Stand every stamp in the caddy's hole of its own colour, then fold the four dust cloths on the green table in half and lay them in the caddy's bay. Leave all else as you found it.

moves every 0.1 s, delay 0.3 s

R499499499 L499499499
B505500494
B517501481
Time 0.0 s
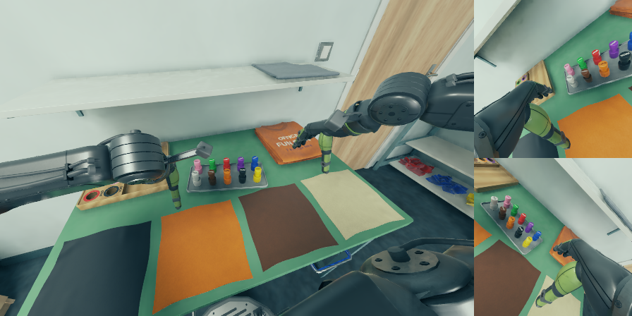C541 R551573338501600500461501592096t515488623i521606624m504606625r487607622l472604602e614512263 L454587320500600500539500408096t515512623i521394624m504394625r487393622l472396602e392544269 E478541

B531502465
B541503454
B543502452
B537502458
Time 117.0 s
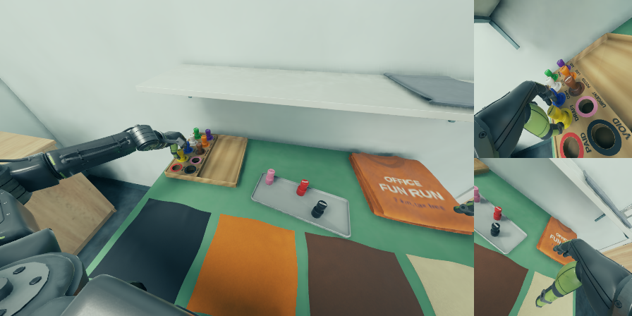C542 R610572279500600499530501595096t515488623i521606624m504606625r487607622l472604602e609512180 L435611384501598521487521403045t515484624i524423626m506424625r490460564l479461558e381560292 E518542

L501479499505501499500r500499501
L500484499504501499500r500499501
hold
hold
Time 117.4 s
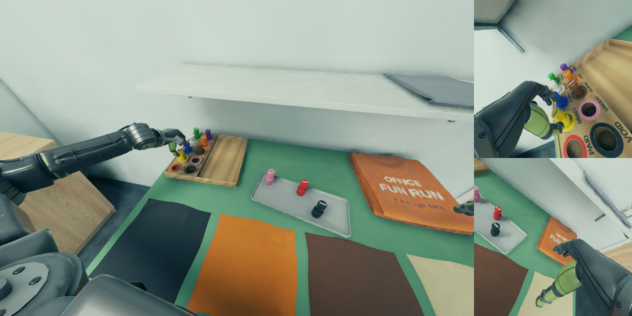C542 R610572279500600499530501595096t515488623i521606624m504606625r487607622l472604602e609512180 L435605383503597526487526404045t515483624i524423626m506424625r490460565l478461559e380559290 E518542

hold
hold
L519497494500503500500
L537495488500506500500
L544494486500507500500
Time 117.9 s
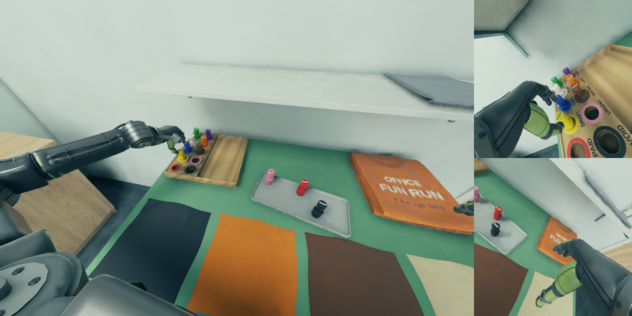C542 R610572279500600499530501595096t515488623i521606624m504606625r487607622l472604602e609512180 L434603383504596527487528405045t515483624i524423626m506424625r490460566l478461559e379558289 E518542

L543494486500507500500
L543494486500507500500
L543494486500507500500
L543494486500507500500e515502519
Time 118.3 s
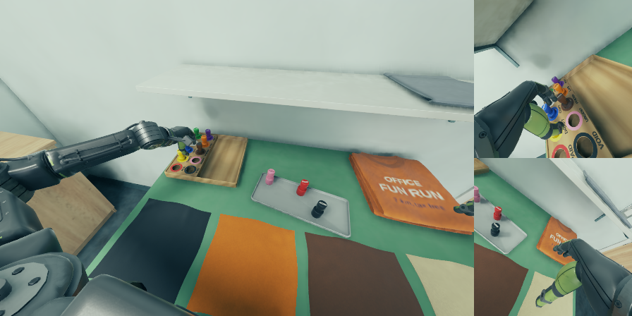C542 R610572279500600499530501595096t515488623i521606624m504606625r487607622l472604602e609512180 L449601379506596527479528406045t515483624i524423626m506424625r490460566l478461559e382560293 E518542

L543494486500508500500
L543495486500508500500
L543496486499507500500
L543498486499507500500
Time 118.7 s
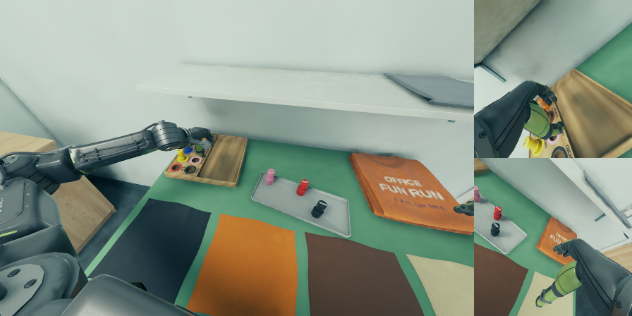C542 R610572279500600499530501595096t515488623i521606624m504606625r487607622l472604602e609512180 L468599373509596527470528409045t515483624i524423626m506424625r490460566l478461559e388562301 E518542

L543499486499507500500
L542499486499507500500
L542499486500508500500e530501519
L542499486500508501500
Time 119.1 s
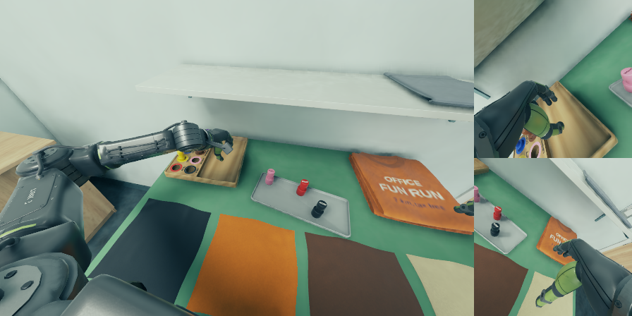C542 R610572279500600499530501595096t515488623i521606624m504606625r487607622l472604602e609512180 L490598366512596524458527413045t515483624i524423626m506424625r490460566l478461559e400565313 E518542

L542499486499507501500
L542500486499507500500
L541499487500507500500
L537499488500507500500
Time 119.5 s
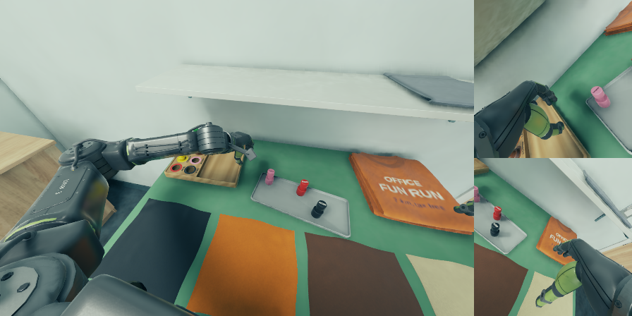C542 R610572279500600499530501595096t515488623i521606624m504606625r487607622l472604602e609512180 L508598360513597522449525418045t515483624i524423626m506424625r490460566l478461559e413566321 E518542

L532501489499506500500
L523506491499504500500e519502505
L515512494500503500500e512505502
L507516498e505507500
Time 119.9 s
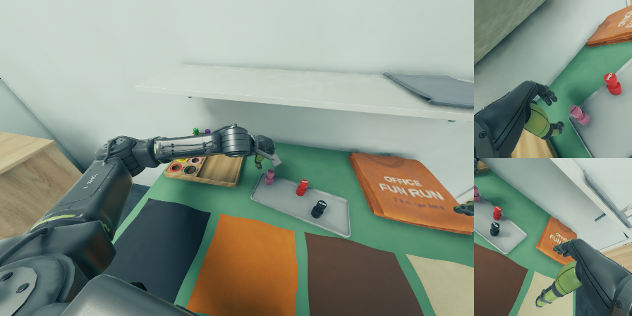C542 R609572279500600499530501595096t515488623i521606624m504606625r487607622l472604602e609512180 L525598355515597519440524423045t515483624i524423626m506424625r490460566l478461559e427568326 E518542

L501519499
L499518499
L499514500
L499510500
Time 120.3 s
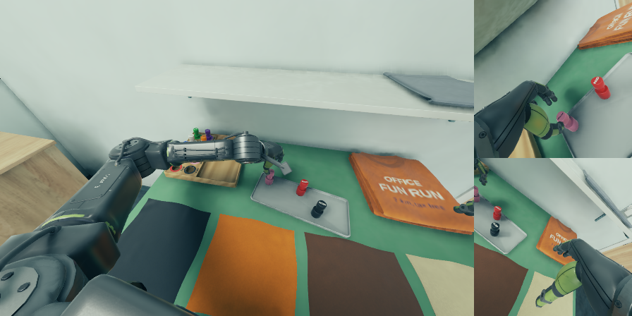C542 R609572279500600499530501595096t515488623i521606624m504606625r487607622l472604602e609512180 L530605354515597519438524425045t515483624i524423626m506424625r490460566l478461559e430571326 E518542

L499507500
L499504500
hold
hold
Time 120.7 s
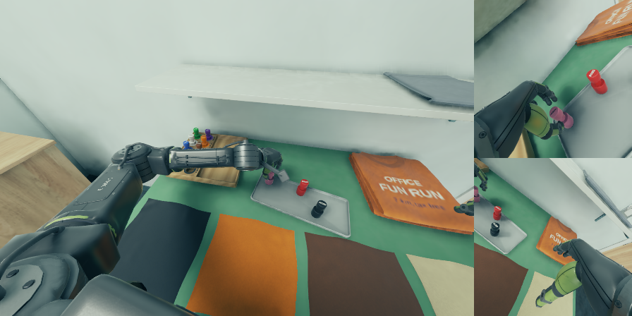C542 R609572279500600499530501595096t515488623i521606624m504606625r487607622l472604602e609512180 L530610354515597519438524425045t515483624i524423626m506424625r490460566l478461559e430574325 E518542

Lt500495500i500506500m500505500
hold
Lt500495500i500506500m500505500
Lt500496500i500506500m500505500
Lt500496500i500506500m500505500
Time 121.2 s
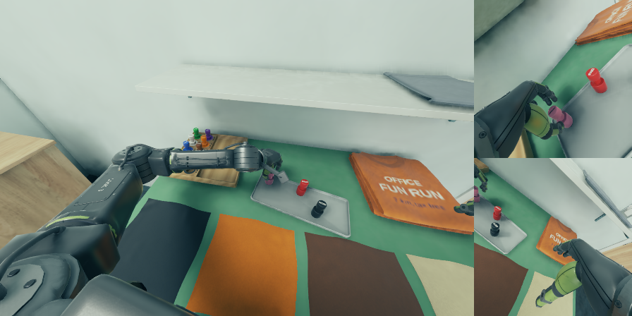C542 R609572279500600499530501595096t515488623i521606624m504606625r487607622l472604602e609512180 L530611354515597519438524425039t515481624i524427626m506426625r490460566l478461559e430574325 E518542

Lt500496500i500506500m500505500
Lt500496500i500506500m500505500
Lt500496500i500506500m500505500
Lt500501500i500507500m500505500
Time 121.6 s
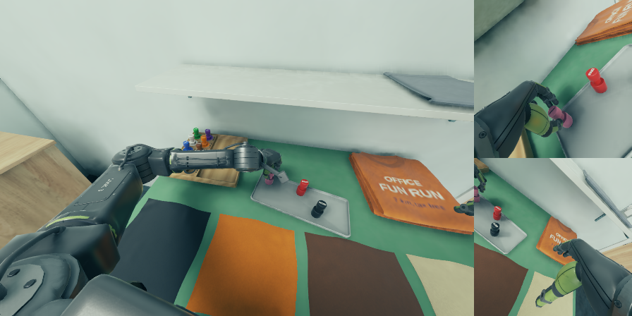C542 R609572279500600499530501595096t515488623i521606624m504606625r487607622l472604602e609512180 L530611354515597519438524425027t515476624i524434626m506433625r490460566l478461559e430574325 E518542

Lt500494499i499503499m500502499r500500499
Lt501488497i499503498m500503498r500500497l501500498
Lt501482495i499504497m500504497
Lt501484496i499506498r500500497l501500497
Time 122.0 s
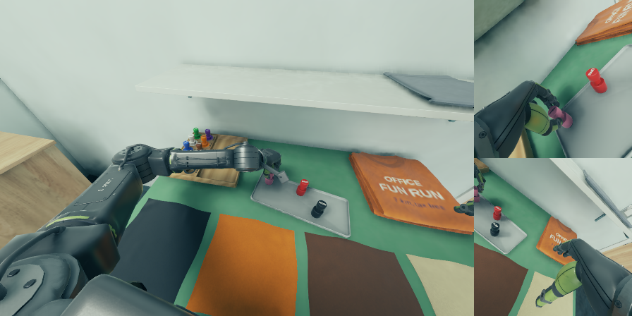C542 R609572279500600499530501595096t515488623i521606624m504606625r487607622l472604602e609512180 L530611354515597519438524425022t515476625i524440626m506437626r490460566l478461559e430574325 E518542

Li499508498m500507498r500500497
Lm500508498r500500497l500500498
Lr500500497l500500498
hold
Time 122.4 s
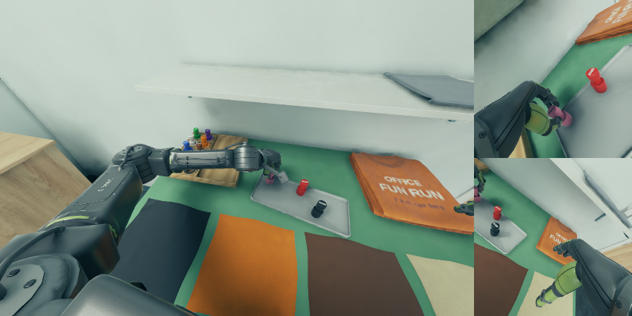C542 R609572279500600499530501595096t515488623i521606624m504606625r487607622l472604602e609512180 L530611354515597519438524425020t515472624i524439625m506436625r490460563l479461557e430574325 E518542

Lr500499497l500499498
hold
L498499499
L497498499t502485496r499499498l500499498
hold
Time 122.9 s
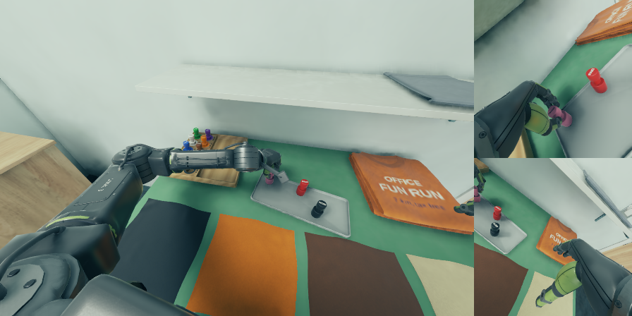C542 R609572279500600499530501595096t515488623i521606624m504606625r487607622l472604602e609512180 L530611354515597519438524425019t515472624i524440626m506436625r490459558l479460553e430574325 E518542

hold
L499499500r500498499
hold
L499497500
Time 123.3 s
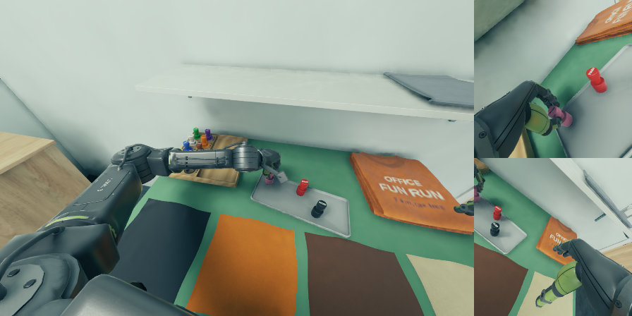C542 R609572279500600499530501595096t515488623i521606624m504606625r487607622l472604602e609512180 L529611354515597519438524425019t515472624i524440626m506437625r490458556l478459551e430574325 E518542

L499492500
L498487500
L496484500500499499500
L490485502500498500500
L482487505500496500500
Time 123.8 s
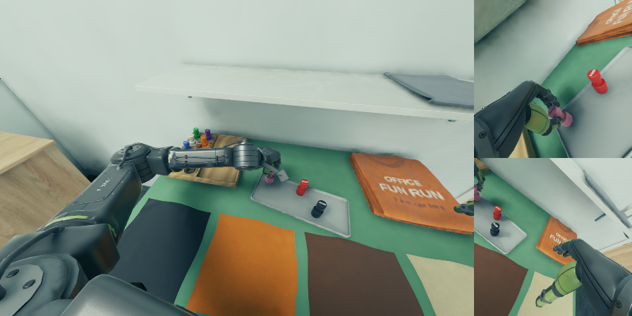C542 R609572279500600499530501595096t515488623i521606624m504606625r487607622l472604602e609512180 L529608354515597519438524425019t516472624i524440626m506437625r490457556l478459551e430573325 E518542

L474490509500494500500
L467494511500492500500e476493494
L464497512500492500500
L463498512500493500500
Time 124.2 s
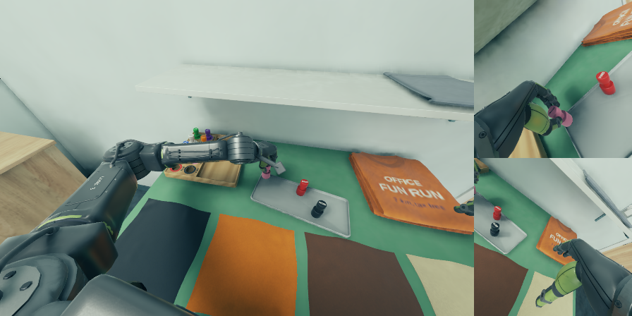C542 R609572279500600499530501595096t515488623i521606624m504606625r487607622l472604602e609512180 L522603356514597520443524421019t516472624i524440626m506437625r490457556l478459551e424570324 E518542

L463499512500493500500
L463500512500493500500
L463500512500493500500
L463500512500493500500
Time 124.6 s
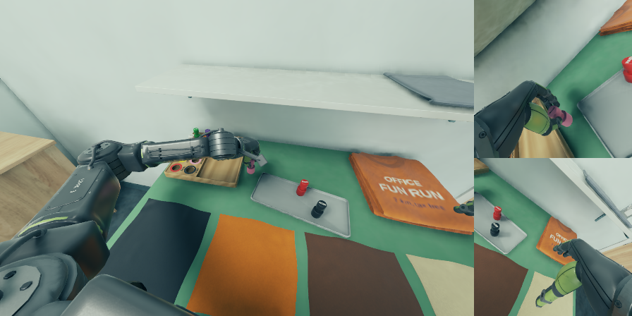C542 R610572279500600499530501595096t515488623i521606624m504606625r487607622l472604602e609512180 L508602361512597521451524416019t516472624i524440626m506437625r490457556l478459551e416569321 E518542

L463500512500492500500e476493486
L464501512500493500500
L464500512500493500500
L463500512499493500500
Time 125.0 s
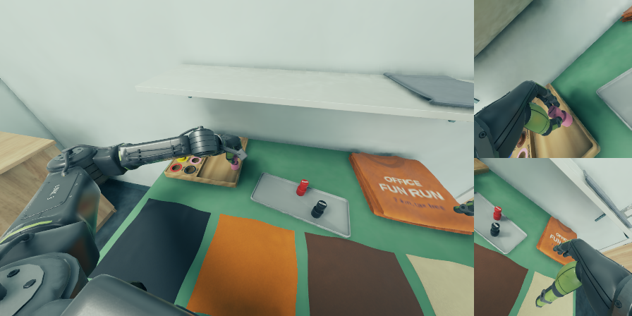C542 R610572279500600499530501595096t515488623i521606624m504606625r487607622l472604602e609512180 L490603367510597523462525411019t516472624i524440626m506437625r490457556l478459551e402567314 E518542

L464500512500493500500
L464500512500493500500
L464500512500493500500
L466500512500493501500
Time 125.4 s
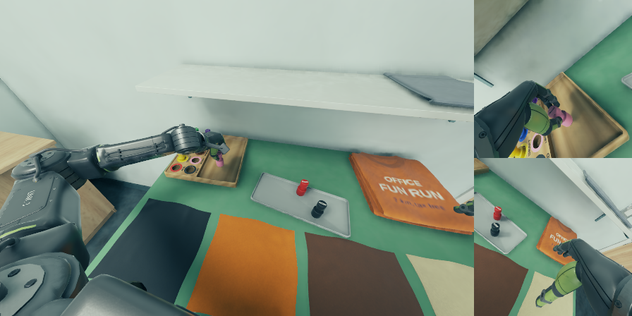C542 R610572279500600499530501595096t515488623i521606624m504606625r487607622l472604602e609512180 L475603372507597523472524407019t516472624i524440626m506437625r490457556l478459551e394565307 E518542

L470501511500494500500
L473500509500495500500
L476500507500495500500
L481500506500496500500
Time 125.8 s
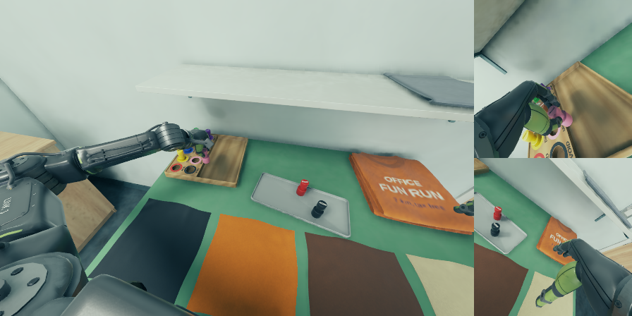C542 R610572279500600499530501595096t515488623i521606624m504606625r487607622l472604602e609512180 L461603376505597524480524405019t516472624i524440626m506437625r490457556l478459551e389564302 E518542

L486500505500497500500
L490499504500498500500
L493499502
hold
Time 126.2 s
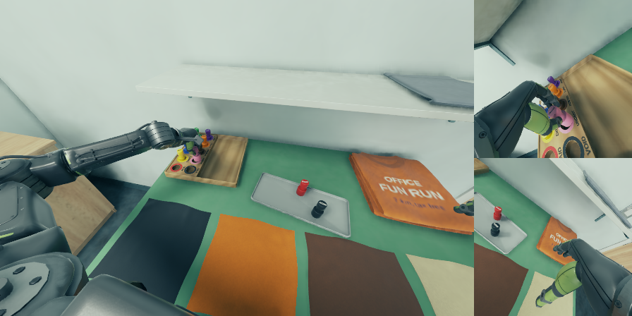C542 R610572279500600499530501595096t515488623i521606624m504606625r487607622l472604602e609512180 L452604379504597524486524404019t516472624i524440626m506437625r490457556l478459551e385562298 E518542

hold
hold
hold
hold
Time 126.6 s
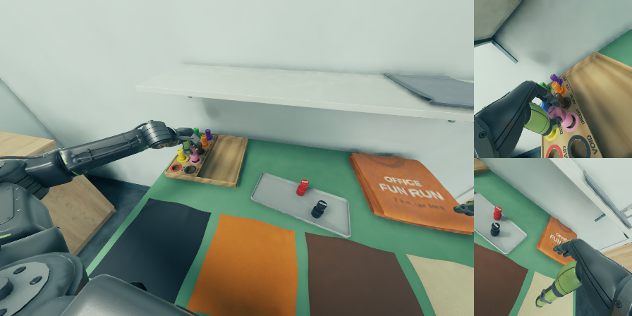C542 R610572279500600499530501595096t515488623i521606624m504606625r487607622l472604602e609512180 L449604380504597524487524404019t516472624i524440626m506437625r490457556l478459551e384562297 E518542

L502499500
hold
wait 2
L500500500500500501500
L501501501499500502500
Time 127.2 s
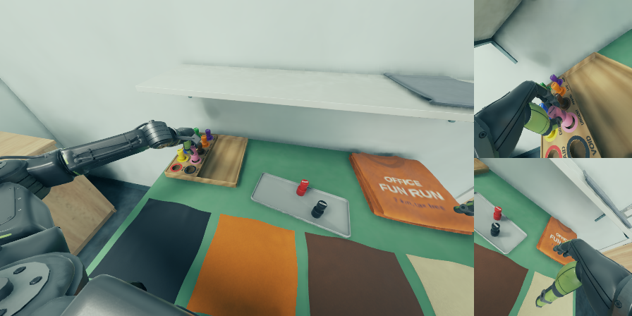C542 R610572279500600499530501595096t515488623i521606624m504606625r487607622l472604602e609512180 L450604380504597524487524404019t516472624i524440626m506437625r490457556l478459551e385562298 E518542

L501501501499500503500e504498505
L501501501499499503500e504498505
L501501501499500502500e503499504
L501502500499500501500
L500502499
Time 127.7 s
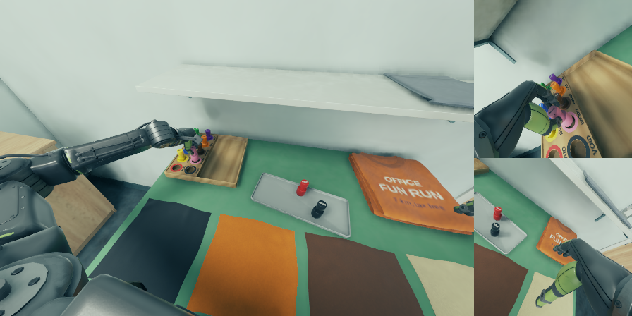C542 R610572279500600499530501595096t515488623i521606624m504606625r487607622l472604602e609512180 L450605381500597523487522403019t516472624i524440626m506437625r490457556l478459551e386562299 E518542

L500501499
L500502500
L500503500
L500503500
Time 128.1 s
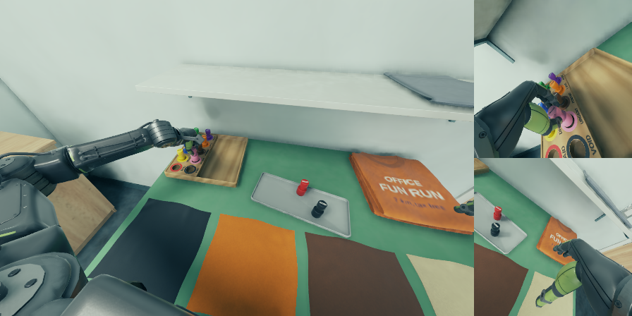C542 R610571279500600499530501595096t515488623i521606624m504606625r487607622l472604602e609512180 L450605381499598522487521403019t516472624i524440626m506437625r490457556l478459551e386562300 E518542

L500504500
L500505500
L500505499
L500505499
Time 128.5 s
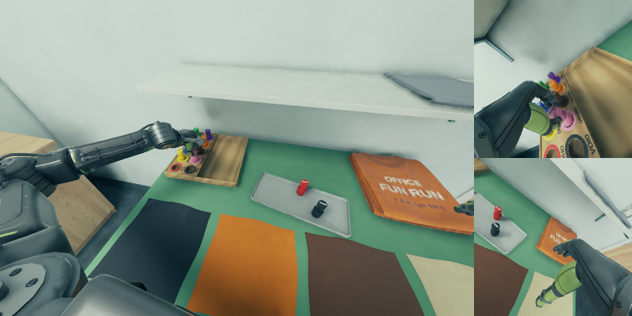C542 R610572279500600499530501595096t515488623i521606624m504606625r487607622l472604602e609512180 L450607381499598522487521403019t516472624i524440626m506437625r490457556l478459551e386562300 E518542

L500505500
L500504500
L500502500
L500501500
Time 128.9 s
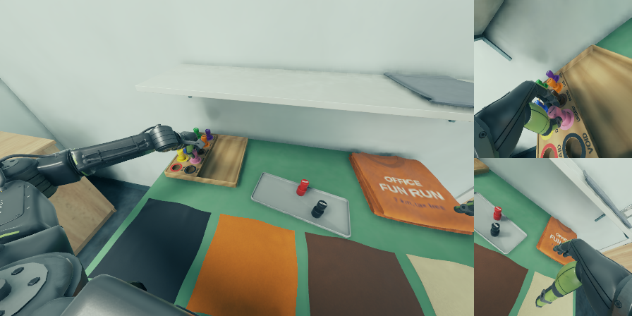C542 R610572279500600499530501595096t515488623i521606624m504606625r487607622l472604602e609512180 L450609381499598522487521403019t516472624i524440626m506437625r490457556l478459551e387563300 E518542

L500501500
L500501500
L500502499
hold
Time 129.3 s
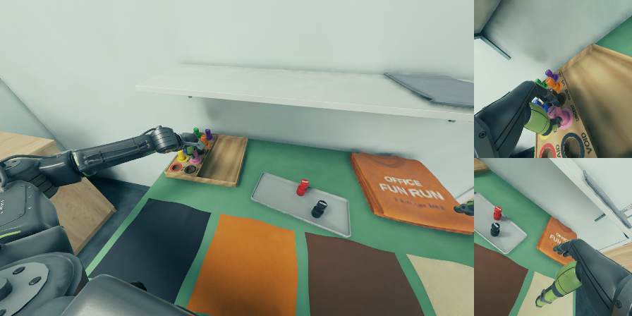C542 R610572279500600499530501595096t515488623i521606624m504606625r487607622l472604602e609512180 L450610381499598522487521403019t516472624i524440626m506437625r490457556l478459551e387563300 E518542

L500499500
hold
hold
hold
hold
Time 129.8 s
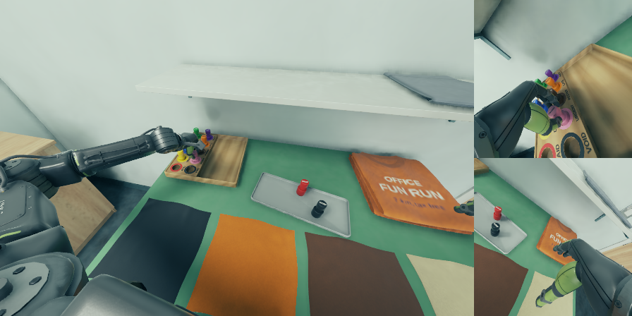C542 R610572279500600499530501595096t515488623i521606624m504606625r487607622l472604602e609512180 L450610381499598522487521403019t516472624i524440626m506437625r490457556l478459551e387563300 E518542

hold
Lt502489497i498506498m500506497
Lt501496499i499502499m500502499
Lt500501500i500499500m500499500
Lt500503500i501497500m500496500
Lt500505500i500495500m500495500
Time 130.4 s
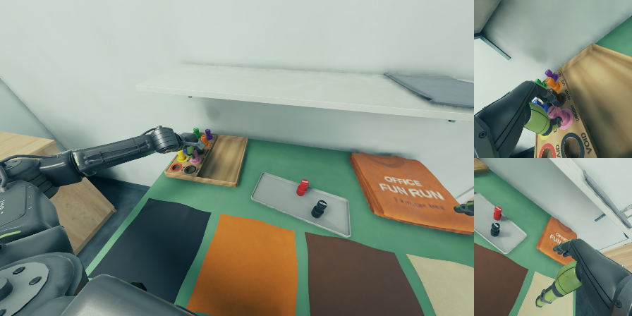C542 R610572279500600499530501595096t515488623i521606624m504606625r487607622l472604602e609512180 L450610381499598522487521403020t516473624i524440625m506437625r490457556l478459551e387563300 E518542

Lt500513500i500483500m500487500r500502504l500500503
Lt499508500i499486500m500490500l500501503
Lt499504500i499492500r500502507l501502506
Lt500499500r500500504
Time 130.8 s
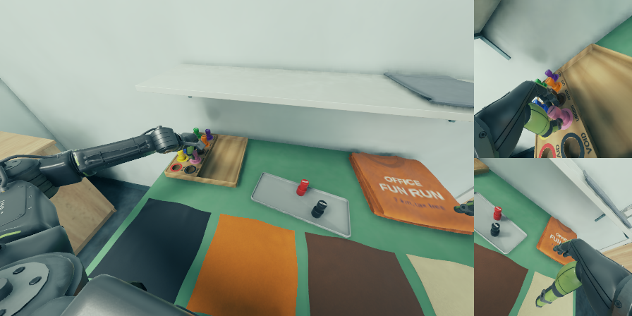C542 R610572279500600499530501595096t515488623i521606624m504606625r487607622l472604602e609512180 L450610381499598522487521403035t516480624i524431626m506429625r490457557l478459552e387563300 E518542

Lt500499500r500500504l500500503
L500499499l500500502
L500494499501500499500r500500502
L500488499503501498500
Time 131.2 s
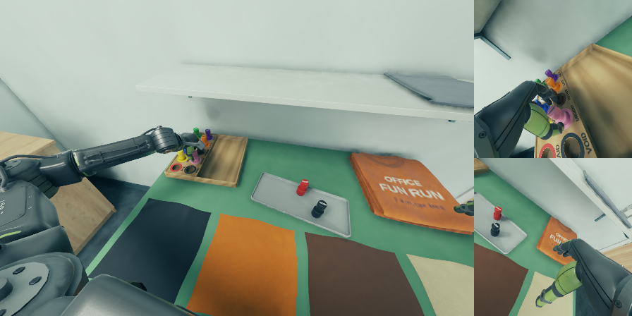C542 R610572279500600499530501595096t515488623i521606624m504606625r487607622l472604602e609512180 L450610381499598522487521403045t515483624i523423626m506423625r490459563l479461557e387563300 E518542

L499482499504501497500r500501501l501500501
L499481499504501496500r500501501
L500487500
hold
